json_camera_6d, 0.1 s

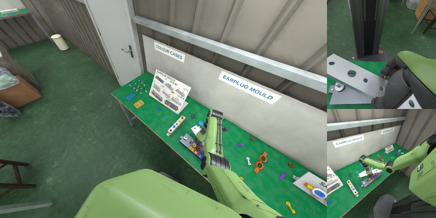R 282 230 737, 37 66 65, -86 50 -3, 42, tips 15 18 124, 21 74 125, 4 75 125, -13 74 122. Base. Camera 870, 0 -58 -81
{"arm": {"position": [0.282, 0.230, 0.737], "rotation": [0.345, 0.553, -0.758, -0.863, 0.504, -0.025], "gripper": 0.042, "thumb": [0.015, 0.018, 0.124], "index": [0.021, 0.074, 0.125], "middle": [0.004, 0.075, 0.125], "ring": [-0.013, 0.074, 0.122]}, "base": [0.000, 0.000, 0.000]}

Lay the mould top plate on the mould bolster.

{"arm": {"position": [0.275, 0.233, 0.741], "rotation": [0.491, 0.502, -0.712, -0.815, 0.553, -0.172], "gripper": 0.027, "thumb": [0.018, 0.059, 0.109], "index": [0.020, 0.050, 0.118], "middle": [0.004, 0.061, 0.122], "ring": [-0.013, 0.067, 0.120]}, "base": [0.000, 0.000, 0.000]}
